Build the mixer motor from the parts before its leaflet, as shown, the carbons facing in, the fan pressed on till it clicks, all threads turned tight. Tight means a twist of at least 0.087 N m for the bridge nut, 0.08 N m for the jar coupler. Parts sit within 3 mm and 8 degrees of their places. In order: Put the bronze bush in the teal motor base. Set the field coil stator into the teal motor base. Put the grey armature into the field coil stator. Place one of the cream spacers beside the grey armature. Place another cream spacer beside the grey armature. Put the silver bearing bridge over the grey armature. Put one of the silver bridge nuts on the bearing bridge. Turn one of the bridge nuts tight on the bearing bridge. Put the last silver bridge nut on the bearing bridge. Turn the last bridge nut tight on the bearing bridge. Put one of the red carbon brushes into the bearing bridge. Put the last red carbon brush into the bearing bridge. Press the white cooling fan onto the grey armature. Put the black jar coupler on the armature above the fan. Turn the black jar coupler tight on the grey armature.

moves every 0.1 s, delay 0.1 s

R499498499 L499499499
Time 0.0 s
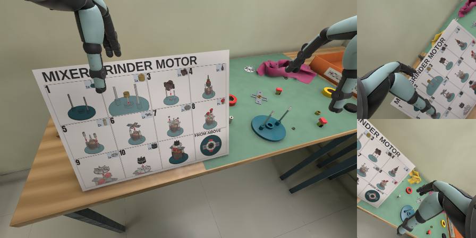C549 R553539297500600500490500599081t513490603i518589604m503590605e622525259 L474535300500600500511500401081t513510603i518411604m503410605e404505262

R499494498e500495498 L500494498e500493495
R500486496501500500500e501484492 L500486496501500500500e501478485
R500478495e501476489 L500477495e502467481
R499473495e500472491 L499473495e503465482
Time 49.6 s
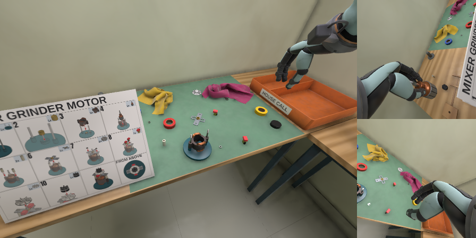C544 R567550332500600500503500600022t512522604i520557605m505557605e623529264 L363553322500600500485500401015t512474604i520448605m504446605e372532232

L532456502500497500500e508486514
L538461502500496500500
L544468502500496500500
L549475503500496500500
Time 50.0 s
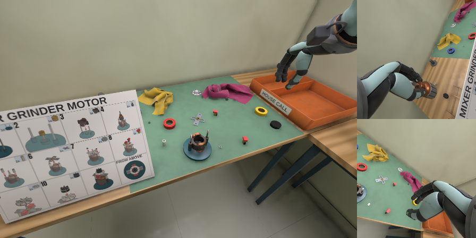C544 R567551332500600500503500600022t512522604i520557605m505557605e623530264 L379533324500600500490500400015t512474604i520448605m504446605e375525239

L552483504500495500500
L553491504500495500500
L553495503500495500500
L553497503500495499500
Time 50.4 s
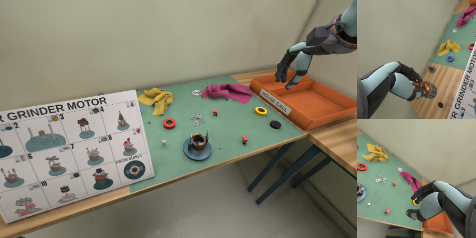C544 R567551332500600500503500600022t512522604i520557605m505557605e622530264 L398528326499600500497500400015t512474604i520448605m504446605e378522244

L553497503500495499500
L550498503500495500500e517487518
L531498501
hold
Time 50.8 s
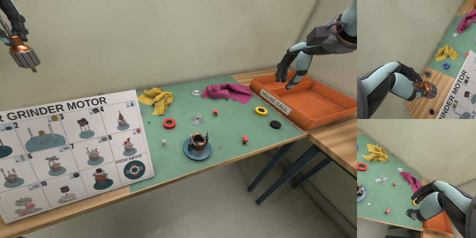C544 R567551332500600500503500600022t512522604i520557605m505557605e622529264 L422528328499600500505500400015t512474604i520448605m504446605e384517251

hold
L498498498501500499500
hold
hold
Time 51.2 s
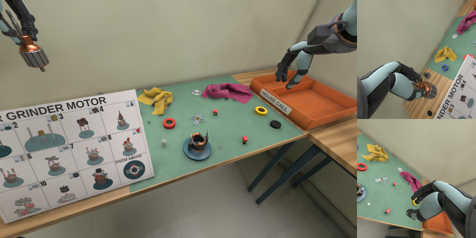C544 R567550332500600500503500600022t512522604i520557605m505557605e622529264 L424528329500600500505500400015t512474604i520448605m504446605e385516252

hold
hold
R500498498
L499498498
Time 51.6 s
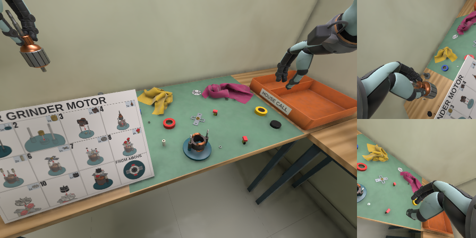C544 R567551332500600500503500600022t512522604i520557605m505557605e622529264 L424528329500600500505500400015t512474604i520448605m504446605e385516252

R500498498
hold
hold
L523497501500498500500
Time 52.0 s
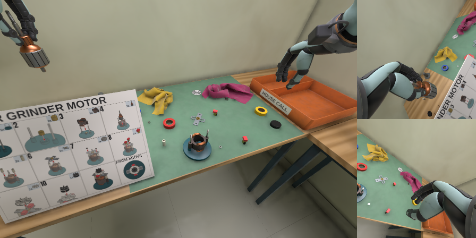C544 R567550332500600500503500600022t512522604i520557605m505557605e622529264 L424528329500600500505500400015t512474604i520448605m504446605e385516252

L546497503500495500500
R502499499 L555497503500494501500
L555498503500495500500
L555498503500495500500
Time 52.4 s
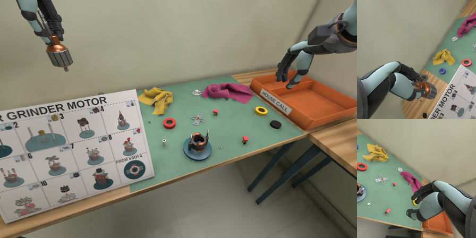C544 R567550332500600500503500600022t512522604i520557605m505557605e622529264 L443528330499600500512500401015t512474604i520448605m504446605e396510261

L553498503501495500500
L551498503501495500500
L552499503501495499500
L552502503501495499500
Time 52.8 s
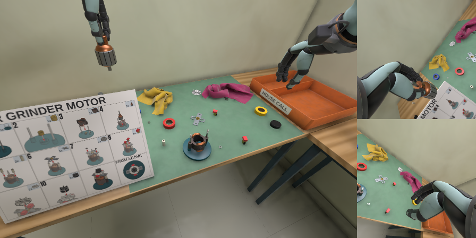C544 R567550332500600500503500600022t512522604i520557605m505557605e622529264 L467528333499600500520500402015t512474604i520448605m504446605e415503269

L551507503500495500500
L549514502500495500500
L546521502501495500500
L540528502501496499500
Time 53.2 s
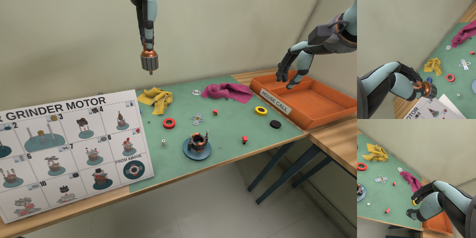C544 R567550332500600500503500600022t512522604i520557605m505557605e622529264 L489533335499600499528500404015t512474604i520448605m504446605e435502275

L536534502501497499500
L530540502501497499500
L526543501501498499500
L523545501500498500500
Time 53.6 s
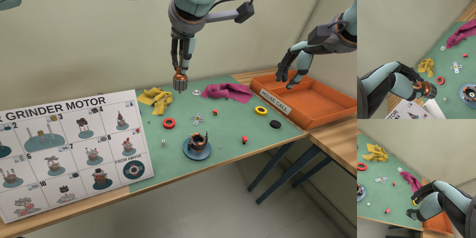C544 R567550332500600500503500600022t512522604i520557605m505557605e622529264 L504548336499600500533500406015t512474604i520448605m504446605e445506279

L522546500500498500500
L521546501500498499500
L520545501501498499500
L517544500
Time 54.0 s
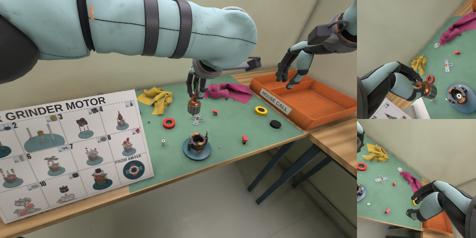C544 R567550332500600500503500600022t512522604i520557605m505557605e622529264 L516572338499600499537500407015t512474604i520448605m504446605e458518285

L513541499500499499500
L506537499
L501533499
L498526499
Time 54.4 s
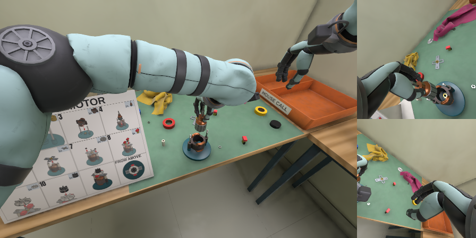C544 R567550332500600500503500600022t512522604i520557605m505557605e621529264 L521590338499600500538500408015t512474604i520448605m504446605e463528288

L498519498
L499509498
hold
hold
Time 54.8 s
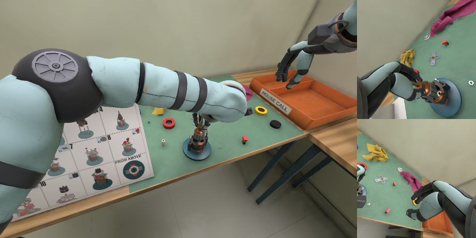C544 R567550332500600500503500600022t512522604i520557605m505557605e622529264 L521598338499600500538500408015t512474604i520448605m504446605e463531289

hold
hold
R498498499 L498497499
R497497498 L497497499
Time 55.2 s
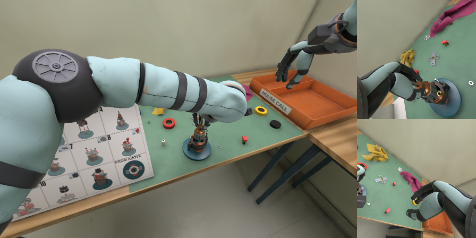C544 R567550332500600500503500600022t512522604i520557605m505557605e622529264 L521598338500600500538500407015t512474604i520448605m504446605e463531289

hold
hold
hold
L499502499501500500500
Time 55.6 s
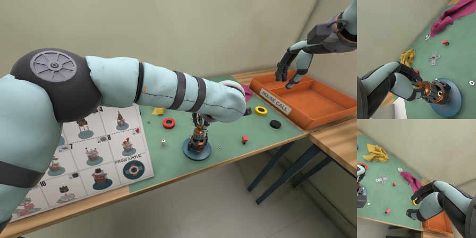C544 R566550332500600500503500600022t512522604i520557605m505557605e622529264 L520598338500600500538500407015t512474604i520448605m504446605e463531289

L500505498502500500500
L500503498
hold
L499500498
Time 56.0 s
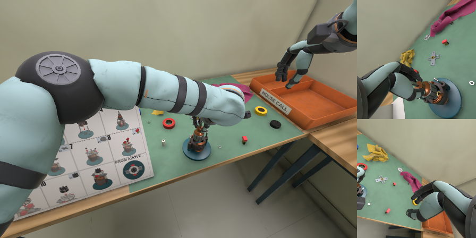C544 R566550332500600500503500600022t512522604i520557605m505557605e621529264 L520600338499600501538501408015t512474604i520448605m504446605e463532289

L499502498
L499503499
L499502499
hold
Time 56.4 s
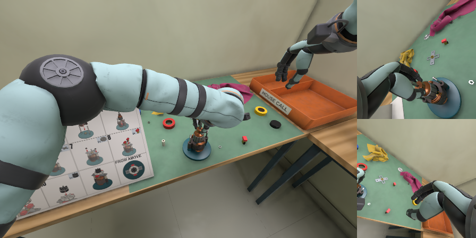C544 R566550332500600500503500600022t512522604i520557605m505557605e621529264 L520602338499600501538501408015t512474604i520448605m504446605e464533289

hold
hold
L499503498
L499509499
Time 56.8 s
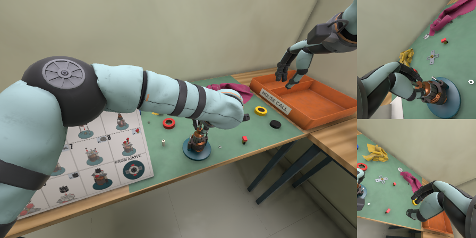C544 R566550332500600500503500600022t512522604i520557605m505557605e621529264 L520604338499600501538501408015t512474604i520448605m504446605e464534289

L499510499501500500500
L499508499
L499505498
L499502498
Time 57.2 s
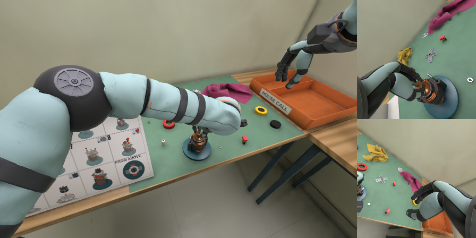C544 R566550332500600500503500600022t512522604i520557605m505557605e621529264 L520608338499600502538502408015t512474604i520448605m504446605e464537290

hold
L499498499
hold
hold
L499500498
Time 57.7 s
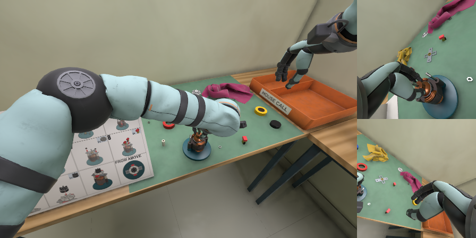C544 R566550332500600500503500600022t512522604i520557605m505557605e621529264 L520609338499600502538502408015t512474604i520448605m504446605e465537290

L499502498
L499502499
L498501499
L498500499
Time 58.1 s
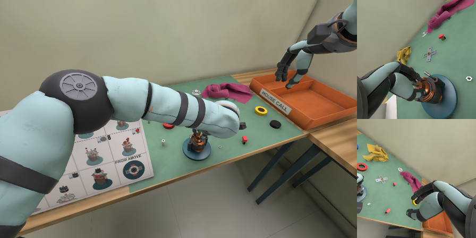C544 R566550332500600500503500600022t512522604i520557605m505557605e621529264 L520611338499600502538502408015t512474604i520448605m504446605e465538290

hold
hold
L499499498t501490497i498506498m500505498
Lt500497499i499502499m500502499
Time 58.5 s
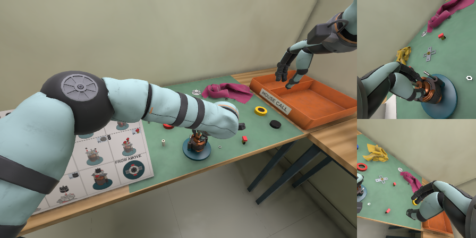C544 R566550332500600500503500600022t512522604i520557605m505557605e621529264 L520611338499600502538502408015t512474604i520448605m504446605e465539290

Lt500501500i500499500m500499500
Lt500501500i501499500m500498500
Lt500501500i500498500m500498500
Lt500502500i500497500m500498500
L499498499t500506500i500494500m500495500
